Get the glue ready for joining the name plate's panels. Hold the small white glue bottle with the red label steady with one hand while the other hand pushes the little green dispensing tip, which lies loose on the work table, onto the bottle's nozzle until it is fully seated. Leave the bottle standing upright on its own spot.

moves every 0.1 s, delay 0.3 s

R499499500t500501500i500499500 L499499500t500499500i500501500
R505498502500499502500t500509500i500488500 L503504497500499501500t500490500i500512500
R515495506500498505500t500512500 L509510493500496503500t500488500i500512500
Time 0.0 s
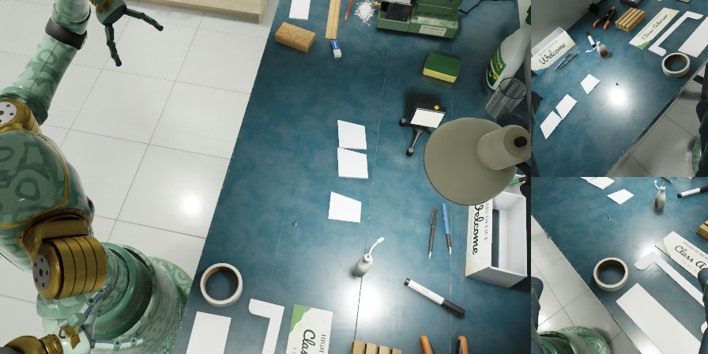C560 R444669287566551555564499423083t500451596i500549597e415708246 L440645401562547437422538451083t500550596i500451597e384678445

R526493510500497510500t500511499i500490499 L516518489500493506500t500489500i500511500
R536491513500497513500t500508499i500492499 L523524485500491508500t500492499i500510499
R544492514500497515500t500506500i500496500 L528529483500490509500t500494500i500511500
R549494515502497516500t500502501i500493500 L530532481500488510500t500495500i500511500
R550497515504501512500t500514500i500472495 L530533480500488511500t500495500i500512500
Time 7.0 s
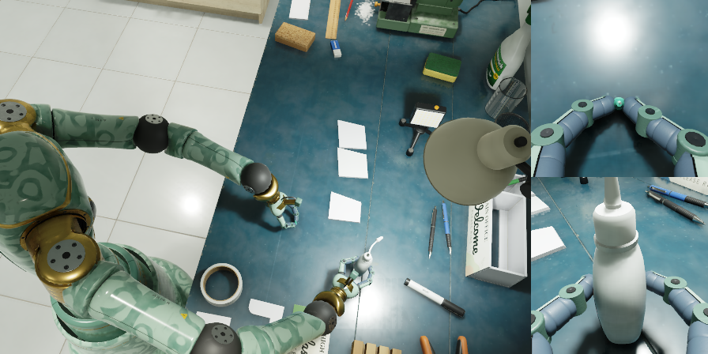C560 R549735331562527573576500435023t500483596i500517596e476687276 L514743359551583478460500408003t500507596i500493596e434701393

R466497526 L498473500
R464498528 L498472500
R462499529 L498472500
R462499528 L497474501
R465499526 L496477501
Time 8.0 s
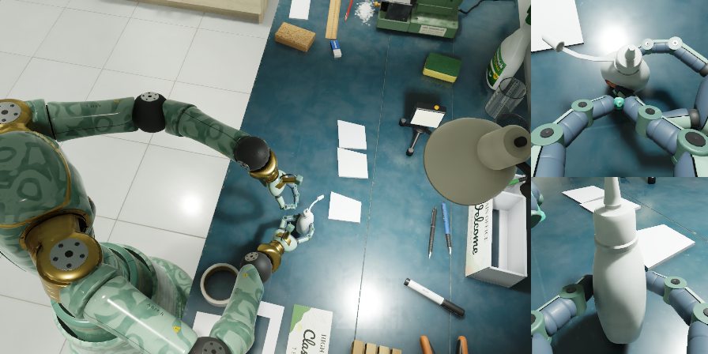C560 R517735356562527573576500435023t500483596i500517596e473690273 L512720360551583478460500408003t500507596i500493596e435690399

hold
L498499500
hold
hold
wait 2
L499499500
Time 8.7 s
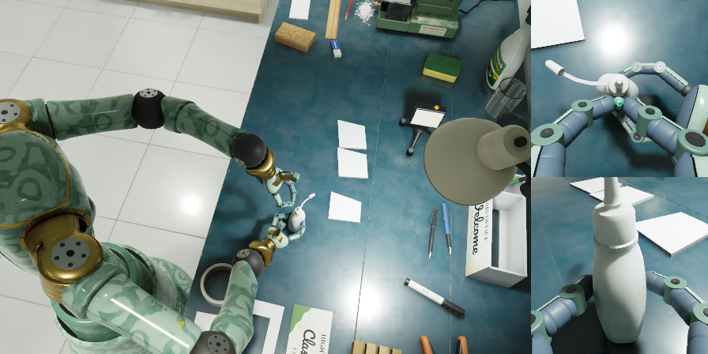C560 R515738357562527573576500435023t500483596i500517596e474691274 L511719360551583478460500408003t500507596i500493596e434690400

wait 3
L503499499t500483490i500524485
L507500497t500482489i500525483
L506501496i500526483
L504501498
L501502499
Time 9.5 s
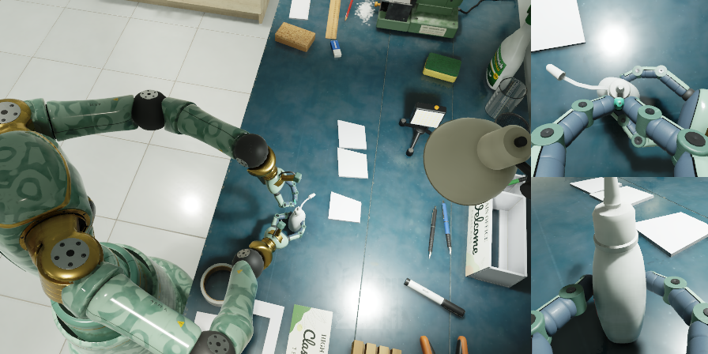C560 R515738357562527573576500435023t500483596i500517596e474691274 L514720359551583478460500408002t500506596i500493596e435690398

L499502500
L498502500i500525483
L498502500t500483490i500524485
L498502500
L498502500
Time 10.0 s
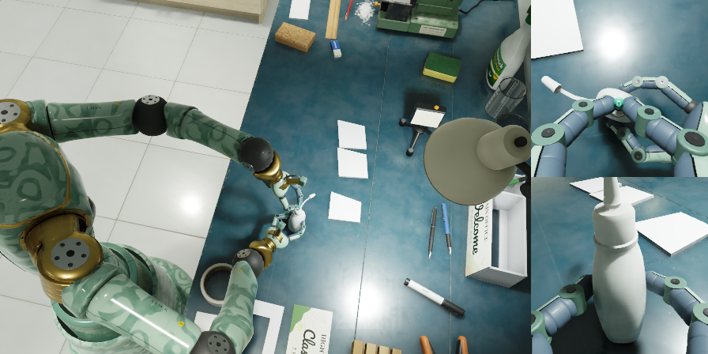C560 R515738357562527573576500435023t500483596i500517596e474691274 L515721358551583478460500408002t500506595i500493596e436690396

L499503500t500484490i500523485
L499503500
L498504500
L498504500i500525484
Lt500484491i500527482
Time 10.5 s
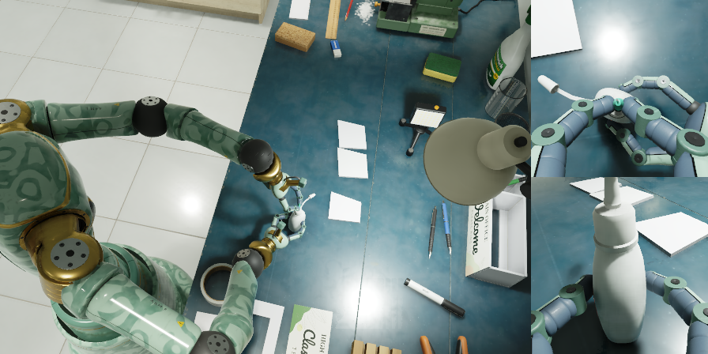C560 R515738357562527573576500435023t500483596i500517596e474691274 L515722358552583478460500408002t500506595i500493596e436690395

hold
hold
L499503500503500499500
L499502500506500498500
L499502500507499497500
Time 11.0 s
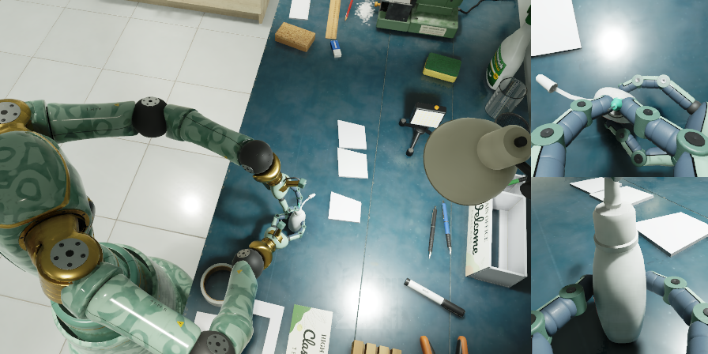C560 R515738357562527573576500435023t500483596i500517596e474691275 L515723358552583478460500408002t500505595i500492596e436691395

L499502500506499497500
L499502500504500498500
hold
Li500527481
hold
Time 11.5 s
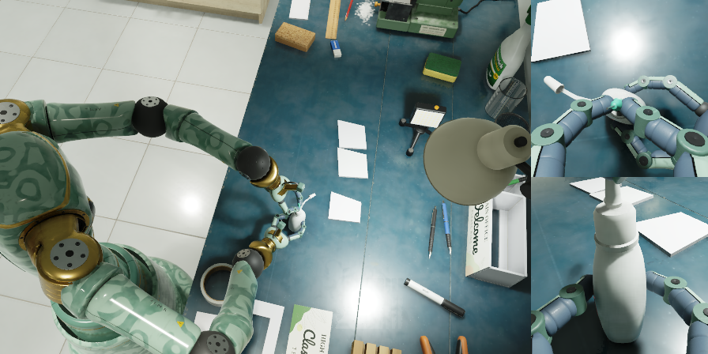C560 R515738357562527573576500435023t500483596i500517597e474691275 L515723358555582487461511409002t500505595i500492596e436690395

L499502500500500501500
L500502500501500504500
L500502500503500506500
L499503500503500506500
L499503501502500506500
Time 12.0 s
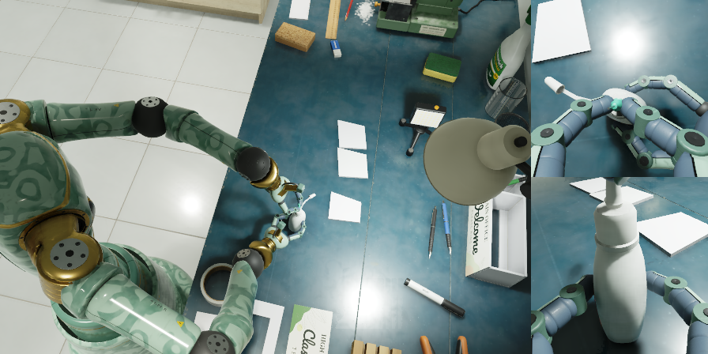C560 R515738357562527573576500435023t500483596i500517597e474691275 L515723358552584488461511409002t500505595i500493596e436689393

hold
hold
hold
hold
hold
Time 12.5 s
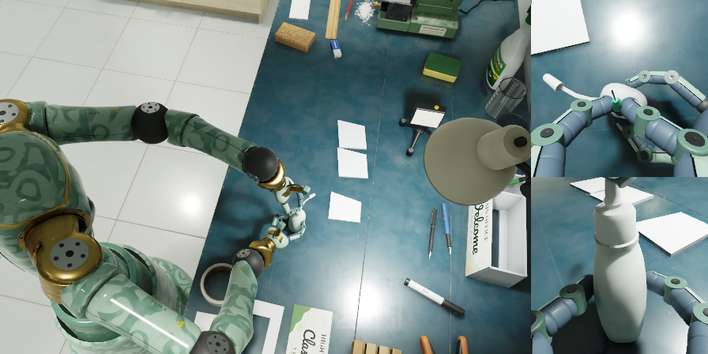C560 R515738357562527573576500435023t500483596i500517597e474691275 L516723358547588490460511409002t500505595i500493596e438687389

hold
L497503501499500496500
L497503501497500493500
L497503502497500493500
L498503501497500494500
hold
L498502501
hold
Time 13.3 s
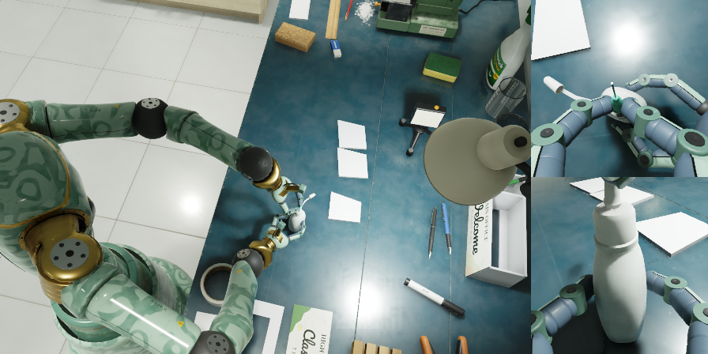C560 R515738357562527573576500435023t500483596i500517597e474691275 L515723358555583487461511409002t500505595i500493596e436690395

hold
L498503500502499499500t500481488i500531475
L498503500505499498500t500475480i500536462
L498503500506500498500t500475479i500536460
L499503500505500498500
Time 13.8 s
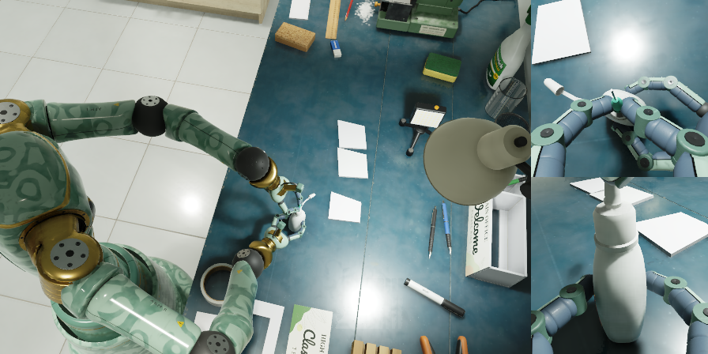C560 R515738357562527573576500435023t500483596i500517597e474691275 L515723358557581486461511409002t500505595i500493596e436690396

L499504500503500499500t500476480i500537459
L499505500
Lt500477482i500537460
L498505501
Lt500479484i500537459
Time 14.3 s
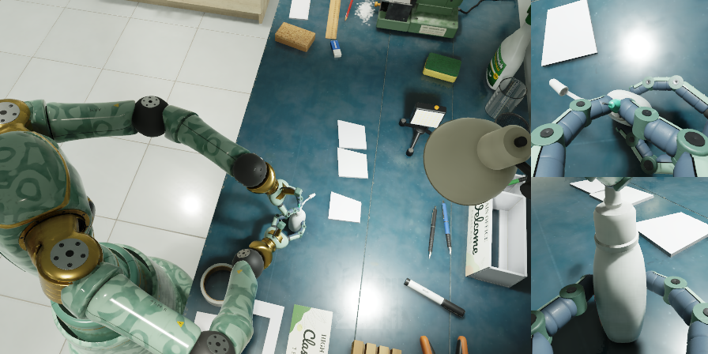C560 R515738357562527573576500435023t500483596i500517597e474691275 L515724358559580492462520410001t500504593i500492596e436690395

L499505501
Lt500479485i500537458
hold
Lt500480486
L499504501502500500500
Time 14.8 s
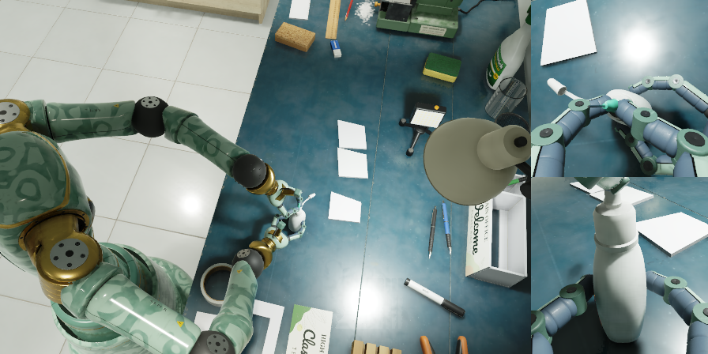C560 R515738357562527573576500435023t500483596i500517597e474692275 L515724358560580492462520410000t500503592i500491596e436690395

L499505500504500499500
L499505500505500498500
L499506501505500498500
L499506501
L499507501t500480487i500537457
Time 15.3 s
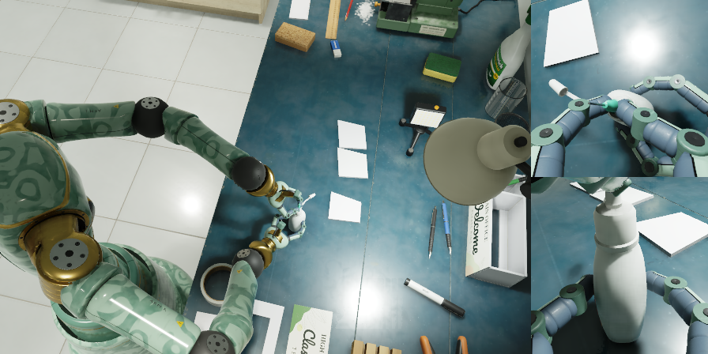C560 R515738357562527573576500435023t500483596i500517597e474692275 L515724358561579496462525411000t500503592i500491596e436690394

L499508501
L499508501t500481488i500537456
hold
hold
hold
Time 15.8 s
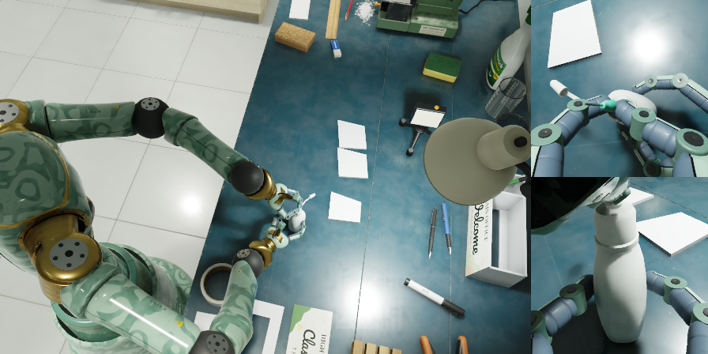C560 R515738357562527573576500435023t500483596i500517597e474692275 L515726357562578498462528412000t500502593i500491596e436690394

L499500502494500503500t500485492i500536463
L499496502488500506500t500489495i500534469
L499495502487499506500t500490496i500532473
L498495501489500504500i500529476
L498496500493500502500i500527478
Li500524482
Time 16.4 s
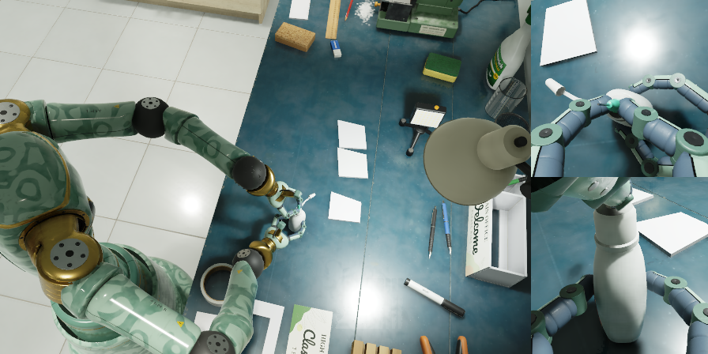C560 R515738357562527573576500435023t500483596i500517597e474691274 L515724358558581489461516409002t500505595i500493596e436690395

L498498500500500500500t500485492i500522484
L498498500i500521485
Lt500489495i500516490
Lt500496498i500506497
Lt500501500i500499500
Lt500503500i500497500
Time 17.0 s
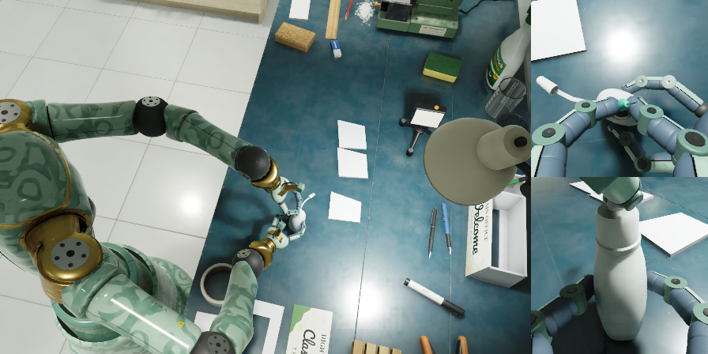C560 R515738357562527573576500435023t500483596i500517597e474691274 L515724358555582483461507408003t500509597i500495595e436691396

Lt500505500i500496500
Lt500507499i500492500
Li500492501
Lt500503500
Li500498501
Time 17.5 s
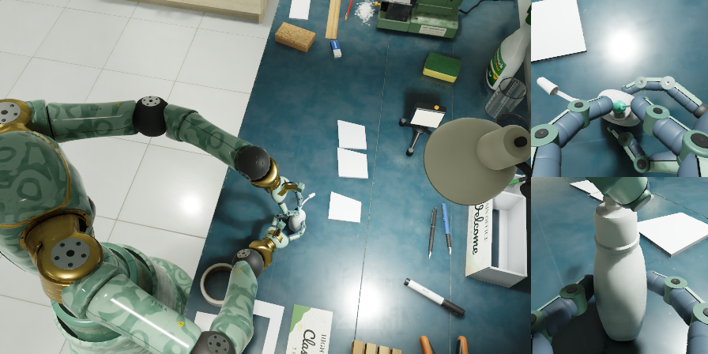C560 R515738357562527573576500435023t500483596i500517597e474691274 L515723358555582483461507408013t500514597i500490595e436690396

L496496501
R499498500 L494493502499500500500t500499500
R501493499 L492490503
R505487496 L489487503499500500500
R514487488 L486485504499500500500e496500512
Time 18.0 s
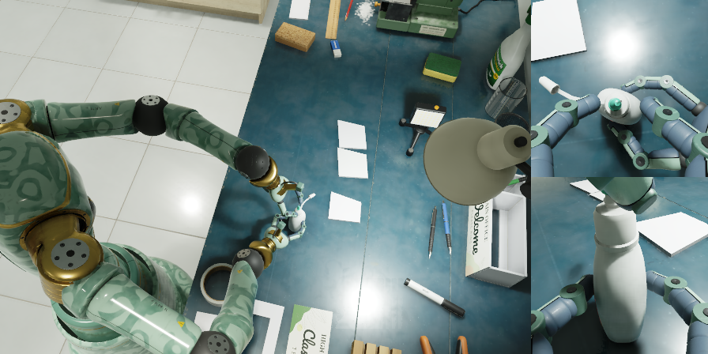C560 R515738357562527573576500435023t500483596i500517597e474691274 L514722358555582483461507408021t500517597i500484597e435690397

R524492480 L484485506498500500500
R533496475 L483485507498500501500
R536497473 L482486508498500501500
R535498472 L483489508
R532499474e502502503 L484492507499500500500
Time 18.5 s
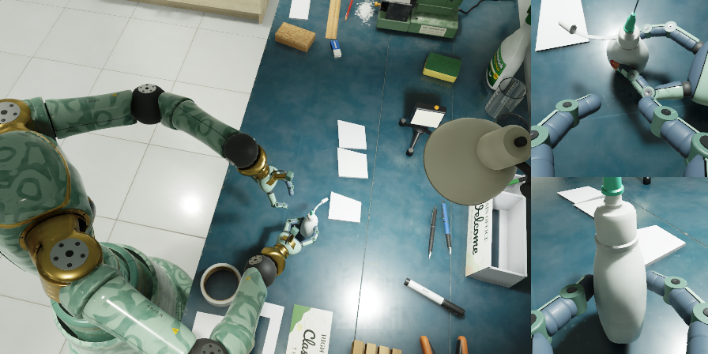C560 R526734349562527574576500435023t500483596i500517597e472689270 L508715361555582481461504408021t500516597i500485597e433689405

R530500476 L486493506499501500500
R529499477 L486493506499501500500
R526501479 L487493506498500500500
R521504483 L488494505
R514507489 L490496504
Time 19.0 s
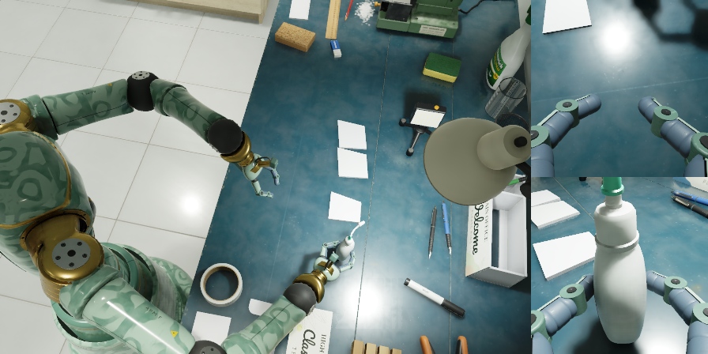C560 R546734333562527573576500435023t500483596i500517597e473689272 L499710364554581478460502408021t500516597i500485597e429689413

R505509495 L492496503
R500508498 L494497503
R498503500
hold
hold
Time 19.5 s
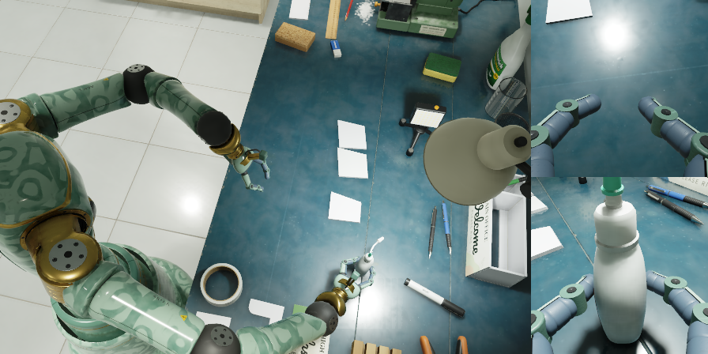C560 R551738329562527574576500436023t500483596i500517597e476690277 L495708366554581478461501408021t500516597i500485597e426688417

Rt500511496i500484494
Rt500504499i500494499
Rt500499500i500501500
Rt500497500i500503500
Rt500495500i500505500
Rt500487500i500512500
Rt500489500i500510500
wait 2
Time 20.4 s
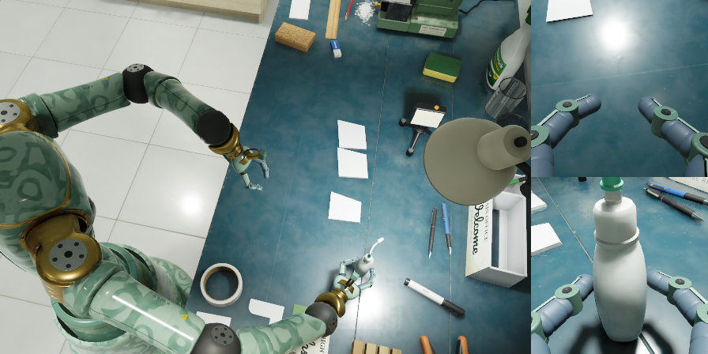C560 R551738329562527573576500435036t500477596i500524597e476690277 L496709366554581477461501408021t500516597i500485597e426689417

hold
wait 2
R497499499
R493497494
R487494487
R481490479500496500500
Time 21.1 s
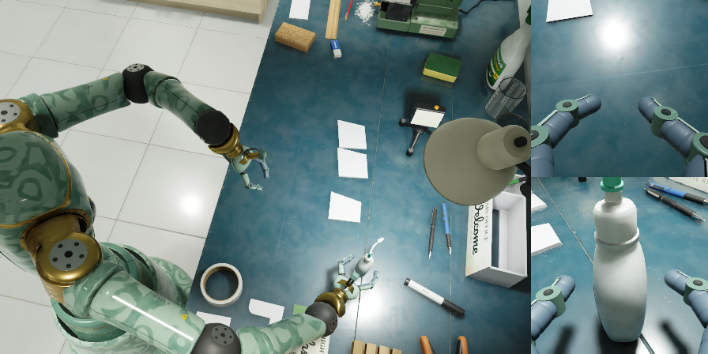C560 R551738329562527573576500435050t500469596i500530597e476690277 L496709366554581477461501408021t500516597i500485597e426689417

R477487475500492500500
R478485476500491500500
R481485479499491500500
R485488485499493500500
R489491490500495500500
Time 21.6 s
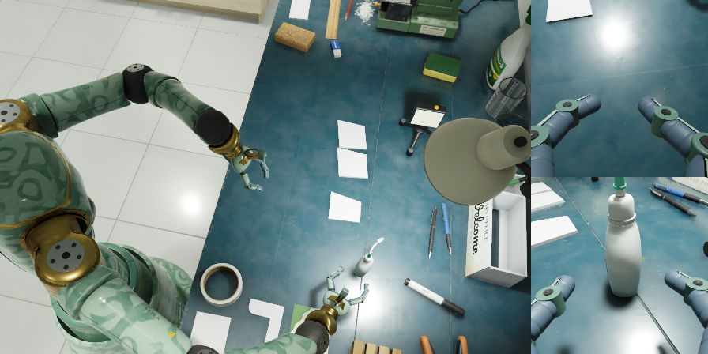C560 R541732317554527580583500444050t500469596i500530597e469685266 L496709366554581477461501408021t500516597i500485597e426689417

R494494495500497500500
R498497498
hold
hold
hold
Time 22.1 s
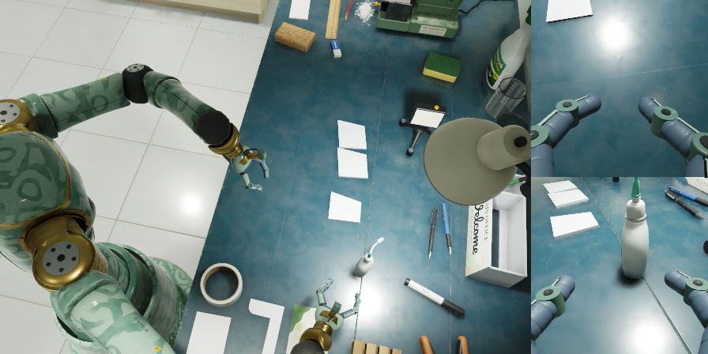C560 R538729313549528583586500449050t500469596i500530597e465683261 L496709366554581477461501408021t500516597i500485597e426689417

hold
hold
hold
hold
hold
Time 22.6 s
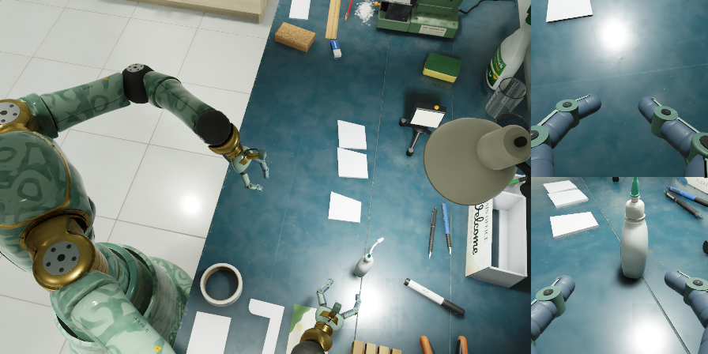C560 R538729313549528583586500449050t500469596i500530597e465683261 L496709366554581477461501408021t500516597i500485597e426689417

hold
hold
hold
hold
hold
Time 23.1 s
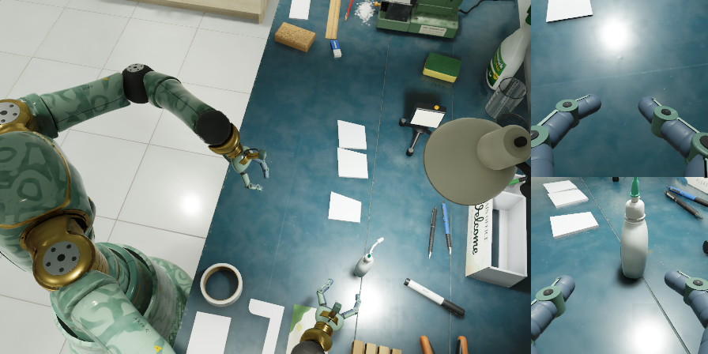C560 R538729313549528583586500449050t500469596i500530597e465683261 L496709366554581477461501408021t500516597i500485597e426689417

done
